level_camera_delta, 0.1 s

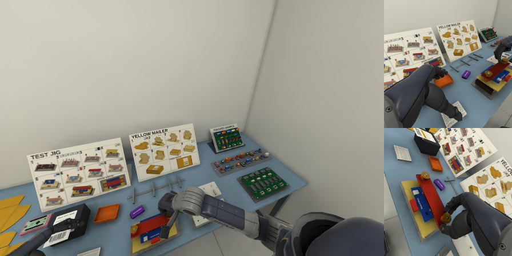R -98 611 274, 1 100 1, -83 0 56, 32, tips 14 23 125, 23 70 126, 7 70 125, -10 42 58, -22 40 53. L -415 567 161, 53 83 19, 6 19 -98, 96, tips 15 12 123, 21 -106 124, 4 -106 125, -13 -107 122, -28 -104 102. Base. Camera 714, 0 53 85, 100 0 0

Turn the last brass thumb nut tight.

R501501501499446500501t500500500i501501500m500500500r500499504l500499503 L500500501500500500500 B500500500
